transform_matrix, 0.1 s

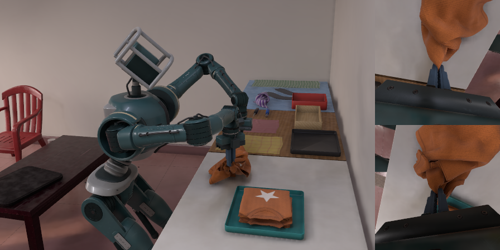R 409 18 109, 1 0 -100, 75 67 0, 5. L 412 242 107, 0 -1 -100, -100 0 0, 3. Base. Camera 668 -1529 781, -26 92 -31, 97 26 -3
right matrix: -0.667 0.745 0.006 0.409 0.745 0.667 0.000 0.018 -0.004 0.005 -1.000 0.109; gripper: 0.005
left matrix: -0.004 -1.000 0.001 0.412 -1.000 0.004 -0.011 0.242 0.011 -0.001 -1.000 0.107; gripper: 0.003
base: 0.000 0.000 0.000

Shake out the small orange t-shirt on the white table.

right matrix: -0.599 0.800 -0.005 0.407 0.800 0.599 -0.006 0.016 -0.001 -0.007 -1.000 0.132; gripper: 0.007
left matrix: -0.004 -1.000 -0.002 0.410 -1.000 0.004 -0.009 0.251 0.009 0.002 -1.000 0.130; gripper: 0.000
